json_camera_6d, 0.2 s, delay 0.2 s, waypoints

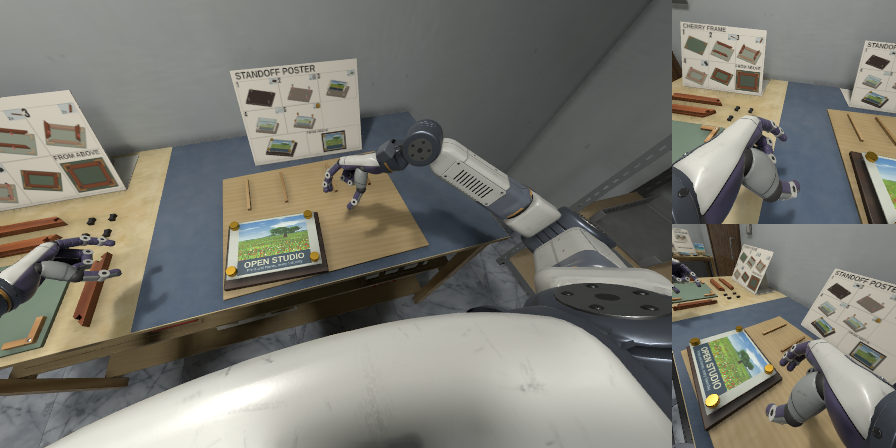R 9 -71 561, -38 74 55, -72 -61 33, 60, tips 15 9 124, 23 84 125, 6 84 125, -10 40 66, -21 39 60. L -482 74 476, 50 9 86, 63 65 -43, 37, tips 12 -10 124, 21 -88 126, 5 -36 72, -9 -34 63, -20 -35 59. Base. Head -15 56. Camera 585, 0 -56 -83
{"right": {"position": [0.009, -0.071, 0.561], "rotation": [-0.583, 0.271, -0.766, -0.719, -0.610, 0.332], "gripper": 0.060, "thumb": [0.015, 0.009, 0.124], "index": [0.023, 0.084, 0.125], "middle": [0.006, 0.084, 0.125], "ring": [-0.010, 0.040, 0.066], "little": [-0.021, 0.039, 0.060]}, "left": {"position": [-0.482, 0.074, 0.476], "rotation": [0.595, -0.758, -0.267, 0.630, 0.646, -0.430], "gripper": 0.037, "thumb": [0.012, -0.010, 0.124], "index": [0.021, -0.088, 0.126], "middle": [0.005, -0.036, 0.072], "ring": [-0.009, -0.034, 0.063], "little": [-0.020, -0.035, 0.059]}, "base": [0.000, 0.000, 0.000], "head": [-0.262, 0.979]}

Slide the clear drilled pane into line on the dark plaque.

{"right": {"position": [0.080, -0.078, 0.554], "rotation": [-0.672, 0.077, -0.736, -0.569, -0.691, 0.447], "gripper": 0.060, "thumb": [0.015, 0.009, 0.124], "index": [0.023, 0.084, 0.125], "middle": [0.006, 0.084, 0.125], "ring": [-0.010, 0.040, 0.065], "little": [-0.021, 0.039, 0.060]}, "left": {"position": [-0.481, 0.074, 0.476], "rotation": [0.596, -0.757, -0.267, 0.628, 0.647, -0.432], "gripper": 0.038, "thumb": [0.012, -0.010, 0.124], "index": [0.022, -0.088, 0.126], "middle": [0.005, -0.036, 0.072], "ring": [-0.009, -0.034, 0.064], "little": [-0.019, -0.034, 0.059]}, "base": [0.000, 0.001, 0.000], "head": [-0.273, 0.975]}
